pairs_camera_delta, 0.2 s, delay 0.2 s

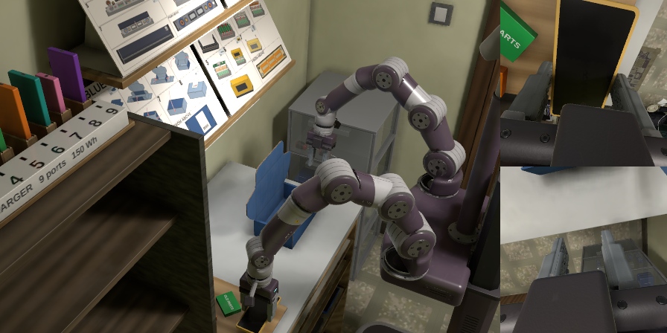R 240 -9 2050, -10 89 44, -87 -29 40, 40. L 23 398 1587, -1 81 59, 88 28 -38, 69. Base. Camera 1347, -1 -80 -60

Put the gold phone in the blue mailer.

R: position x=+1 y=+0 z=+0 rotation rx=-0.1 ry=-0.1 rz=+0.1 | L: position x=+15 y=-79 z=+37 rotation rx=+0.1 ry=+0.3 rz=-0.2 grip=-15 | base forward=+0 left=+0 turn_left=+0.0
